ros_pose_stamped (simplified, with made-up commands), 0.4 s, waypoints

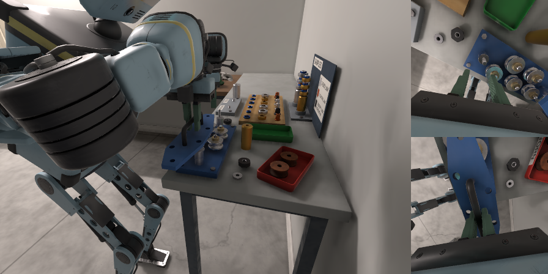R 390 -71 162, 0 2 -100, 100 -1 0, 12. L 366 235 129, 1 -1 -100, 28 -96 1, 42. Base. Camera 569 -535 374, -27 85 -45, 96 28 -4
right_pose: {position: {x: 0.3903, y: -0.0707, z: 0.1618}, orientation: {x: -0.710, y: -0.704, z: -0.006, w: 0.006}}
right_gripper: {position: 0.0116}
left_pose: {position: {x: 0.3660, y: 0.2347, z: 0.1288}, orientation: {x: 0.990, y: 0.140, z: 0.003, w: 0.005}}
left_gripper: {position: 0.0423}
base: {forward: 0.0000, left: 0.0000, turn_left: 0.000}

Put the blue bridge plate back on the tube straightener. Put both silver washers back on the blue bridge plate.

right_pose: {position: {x: 0.3894, y: 0.0515, z: 0.1608}, orientation: {x: -0.709, y: -0.705, z: -0.008, w: 0.007}}
right_gripper: {position: 0.0000}
left_pose: {position: {x: 0.3661, y: 0.3491, z: 0.0935}, orientation: {x: 0.976, y: 0.216, z: 0.001, w: 0.002}}
base: {forward: -0.0001, left: -0.0001, turn_left: 0.000}
